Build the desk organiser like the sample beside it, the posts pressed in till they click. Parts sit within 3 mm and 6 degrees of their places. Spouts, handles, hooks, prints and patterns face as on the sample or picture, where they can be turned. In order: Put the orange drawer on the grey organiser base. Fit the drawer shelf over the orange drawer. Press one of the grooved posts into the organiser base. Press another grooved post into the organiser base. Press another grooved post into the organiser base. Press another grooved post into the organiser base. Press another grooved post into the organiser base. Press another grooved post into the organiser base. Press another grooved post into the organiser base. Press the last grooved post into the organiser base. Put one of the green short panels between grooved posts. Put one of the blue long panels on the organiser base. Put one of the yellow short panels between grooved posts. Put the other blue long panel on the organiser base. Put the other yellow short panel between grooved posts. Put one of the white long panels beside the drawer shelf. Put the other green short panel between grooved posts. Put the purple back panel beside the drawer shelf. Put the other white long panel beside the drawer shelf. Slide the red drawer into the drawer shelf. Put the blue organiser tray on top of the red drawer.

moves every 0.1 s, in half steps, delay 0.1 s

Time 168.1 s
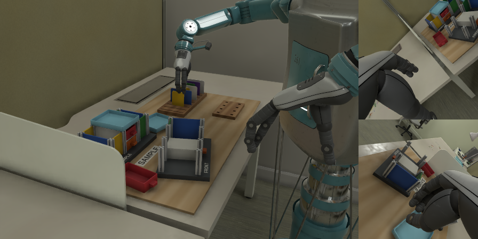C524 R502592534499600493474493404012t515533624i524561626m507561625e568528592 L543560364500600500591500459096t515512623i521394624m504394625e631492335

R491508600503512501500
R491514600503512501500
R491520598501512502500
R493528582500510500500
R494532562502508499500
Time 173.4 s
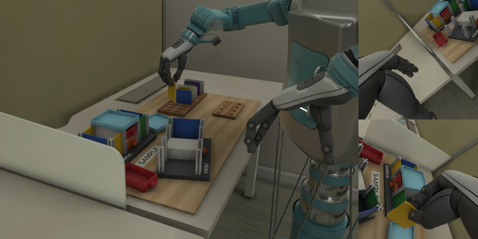C524 R493577501493600503409495459000t515540624i523553625m506554625e544541574 L543560364500600500591500459096t515512623i521394624m504394625e631492335

R489502391503534501500
R491504390503534501500
R492506392503534501500e440520362
R492506392503534501500e453510360
R492508392503532501500e468506360
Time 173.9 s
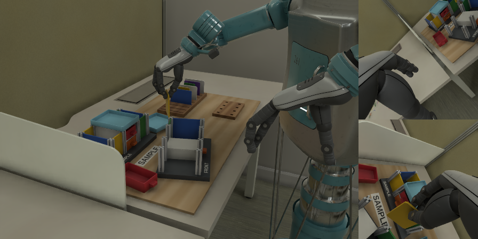C524 R490578473494600507401495490000t515540624i523553625m506554625e525549539 L543560364500600500591500459096t515512623i521394624m504394625e631492335

R492514399503530501500e480496374
R495518414501524502500e485478399
R497520442501516502500e489474435
R498526472500508500500t501515495i499492497m500494497e494486470
R499522491e497496492
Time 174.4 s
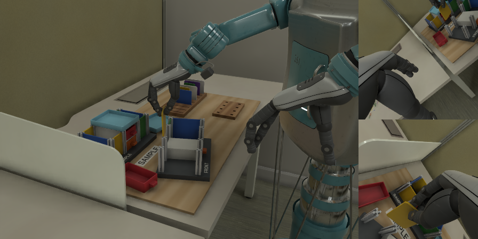C524 R488582452496599510401495512000t515540624i523553625m506554625e522545516 L543560364500600500591500459096t515512623i521394624m504394625e631492335

R499510498
R500502500498500501500
hold
hold
R499502498503502501500
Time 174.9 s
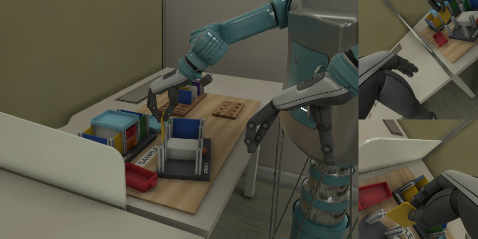C524 R488584451495599510401494512000t514540624i524553625m506554625e522545516 L543560364500600500591500459096t515512623i521394624m504394625e631492335

R499508496507504503500
R501510494507504503500
R501510497504502502500
R500510500
R500508500
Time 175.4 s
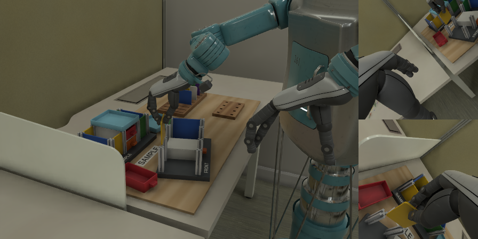C524 R488586450494599514401492515000t514540624i524553625m506554625e522545513 L543560364500600500591500459096t515512623i521394624m504394625e631492335

R501506497
R499504496
R500502493
R499504496
R499506498498500501500
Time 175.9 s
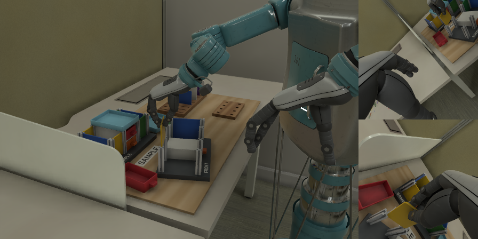C524 R488588449494599514401492514000t514540624i524553625m506554625e522546512 L543560364500600500591500459096t515512623i521394624m504394625e631492335

R499508503496500501500
R501508504493500500500
R501506504
hold
hold
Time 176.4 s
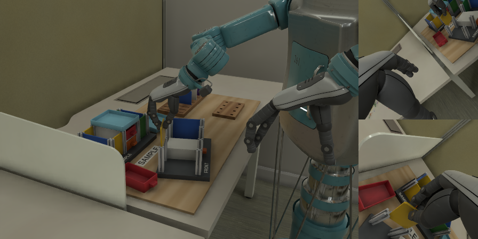C524 R488589450494599510401492515000t514540624i524553625m506554625e523548515 L543560364500600500591500459096t515512623i521394624m504394625e631492335

hold
R501510504494502502500
R501520512489502502500
R501528512489500502500
R502532506493500500500t502515494
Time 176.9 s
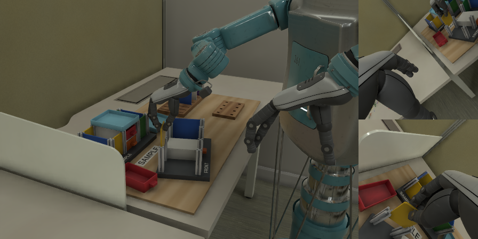C524 R488592451493600506402492516000t514540624i524553625m506554625e523550517 L543560364500600500591500459096t515512623i521394624m504394625e631492335

R501540502
R500546500
R500544500e507512500
R500536500
R500526500
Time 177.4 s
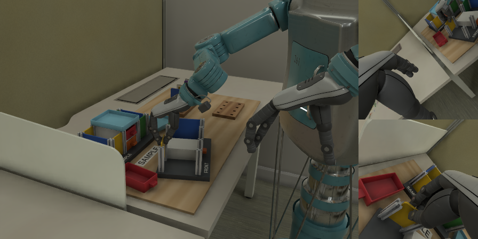C524 R488603452493600504402492516000t514540624i524553625m506554625e526554519 L543560364500600500591500459096t515512623i521394624m504394625e631492335

R500518500
hold
R500502500
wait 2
Rt501507497i499496498m500496498
Rt500499500i500499500m500499500
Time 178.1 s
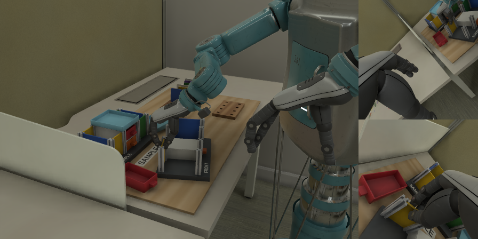C524 R488606452493600504402492516000t514540624i524553625m506554625e527556519 L543560364500600500591500459096t515512623i521394624m504394625e631492335

Ri500501500m500501500
Rt500499500i500502500m500502500
Rt500499500i500503500m500503500
Rt500498500i500503500m500503500
Rt500495500i500506500m500504500
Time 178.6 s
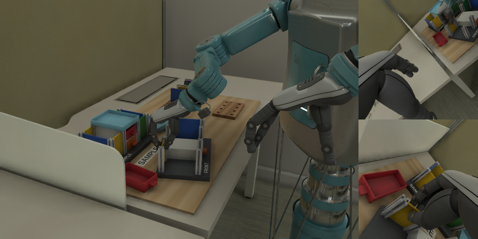C524 R488606452493600504402492516004t514537624i524556625m507557625e527556519 L543560364500600500591500459096t515512623i521394624m504394625e631492335

Rt501496500
hold
Rm500501500
R500490500
R500470500
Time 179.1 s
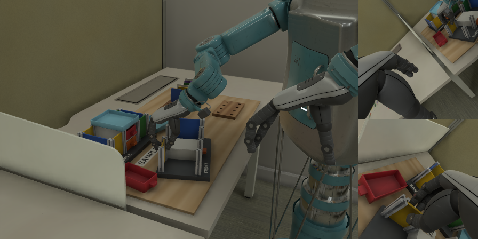C524 R488605452493600504402492516012t515533624i524561625m507560625e526556519 L543560364500600500591500459096t515512623i521394624m504394625e631492335

R501454512500496500500
R503450537500488500500
R508456565500482500500e492474585
R509468588500474500500e503472614
R512480600499470498500e519474632
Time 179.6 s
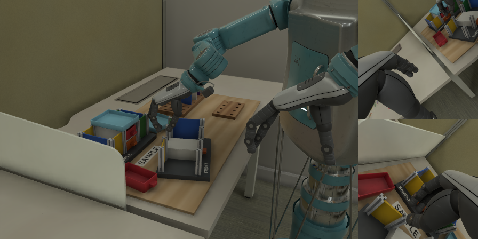C524 R490594464492600502400492503012t515533624i524561625m507560625e525550535 L543560364500600500591500459096t515512623i521394624m504394625e631492335

R513488605499468498500e536472635
R511490606499468498500e549466633
R513494608501468497500e562462627
R513494608502468499500e574458619
R511496606500468500500e583452608
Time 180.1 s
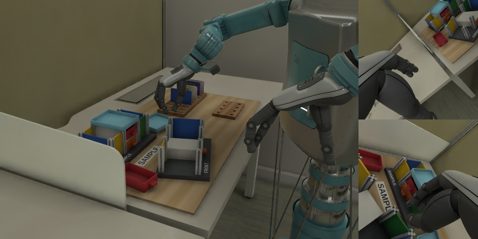C524 R493592489493600500403493477012t515533624i524561625m507560625e535543563 L543560364500600500591500459096t515512623i521394624m504394625e631492335

R511498606499470498500e590450596
R513500608501470497500e592448582
R513500608501468497500e592448568
R511500606499468498500e586448553
R511502606500468500500
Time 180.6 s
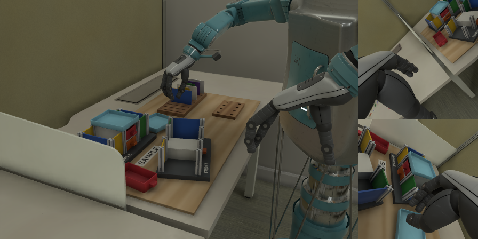C524 R496591517494600498414494450012t515533624i524561625m507560625e558530587 L543560364500600500591500459096t515512623i521394624m504394625e631492335

R511502606500468500500
R511504606502468499500
R510504604502468499500
R511506601499468498500
R511508601499466498500
